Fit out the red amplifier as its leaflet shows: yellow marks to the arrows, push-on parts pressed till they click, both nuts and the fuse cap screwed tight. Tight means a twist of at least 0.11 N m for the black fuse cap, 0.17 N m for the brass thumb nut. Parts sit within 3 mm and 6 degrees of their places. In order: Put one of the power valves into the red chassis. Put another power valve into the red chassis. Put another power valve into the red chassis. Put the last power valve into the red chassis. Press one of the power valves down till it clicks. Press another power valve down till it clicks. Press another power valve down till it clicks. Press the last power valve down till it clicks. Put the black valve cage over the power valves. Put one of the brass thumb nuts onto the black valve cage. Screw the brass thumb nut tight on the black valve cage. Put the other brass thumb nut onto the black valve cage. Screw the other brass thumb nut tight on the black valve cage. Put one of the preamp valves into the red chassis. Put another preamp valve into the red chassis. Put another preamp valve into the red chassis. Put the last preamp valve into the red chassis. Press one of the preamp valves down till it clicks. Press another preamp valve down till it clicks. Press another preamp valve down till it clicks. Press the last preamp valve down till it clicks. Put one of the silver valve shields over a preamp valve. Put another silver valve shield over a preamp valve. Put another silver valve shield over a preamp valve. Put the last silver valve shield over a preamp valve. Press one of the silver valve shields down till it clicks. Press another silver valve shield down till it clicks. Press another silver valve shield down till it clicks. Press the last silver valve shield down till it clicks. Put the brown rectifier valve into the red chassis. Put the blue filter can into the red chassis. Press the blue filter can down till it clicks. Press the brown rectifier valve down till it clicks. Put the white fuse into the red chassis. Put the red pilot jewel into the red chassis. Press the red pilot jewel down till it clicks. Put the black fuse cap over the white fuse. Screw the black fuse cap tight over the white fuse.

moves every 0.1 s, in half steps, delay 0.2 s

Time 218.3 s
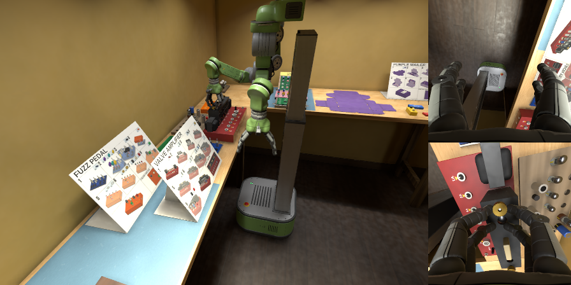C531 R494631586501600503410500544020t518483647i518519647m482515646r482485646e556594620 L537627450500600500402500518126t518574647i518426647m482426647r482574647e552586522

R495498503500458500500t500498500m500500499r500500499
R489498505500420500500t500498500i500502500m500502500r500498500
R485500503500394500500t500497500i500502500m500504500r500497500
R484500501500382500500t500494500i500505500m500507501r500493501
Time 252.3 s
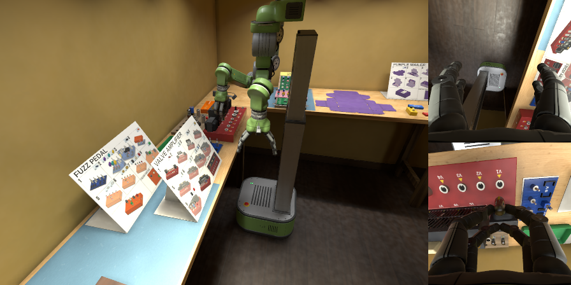C531 R503636563489599504465500406016t519485647i518516646m482507643r482493643e561601612 L537627450500600500402500518126t518574647i518426647m482426647r482574647e552586523

R503518501
R501506502
hold
hold
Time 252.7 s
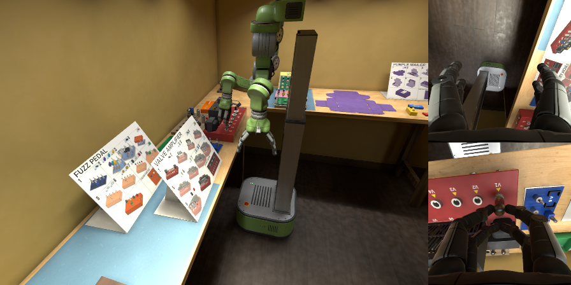C531 R506645561488599505463500407016t519485647i518516646m482507643r482493643e564606613 L537627450500600500402500518126t518574647i518426647m482426647r482574647e552586523

hold
hold
R500500504501500497500
R500506504
R501510502500500500500
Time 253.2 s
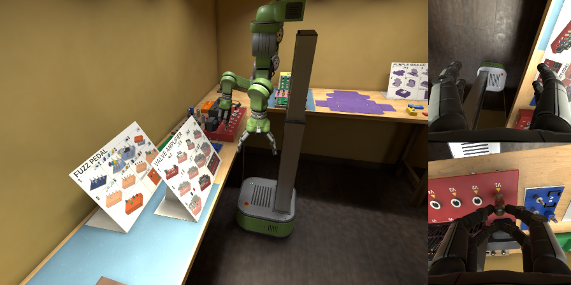C531 R506645561488599504463500407016t519485647i518516646m482507643r482493643e564606613 L537627450500600500402500518126t518574647i518426647m482426647r482574647e552586523

R501514502
R501512502
hold
hold
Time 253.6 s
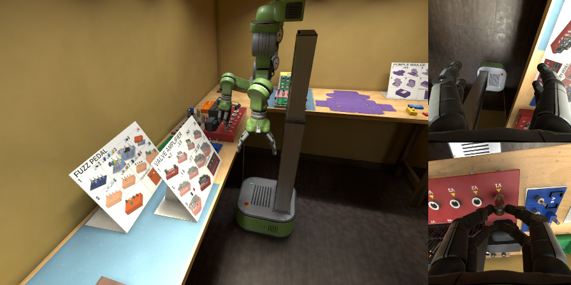C531 R506647561489599505463500407016t519485647i518516646m482507643r482493643e564607613 L537627450500600500402500518126t518574647i518426647m482426647r482574647e552586523

hold
R504500502t500505498i500493498m500498499r500501499
Rt500499500i500499500m500499500r500501500
Ri500501500m500501500r500499500
Rt500498500i500502500m500502500r500498500
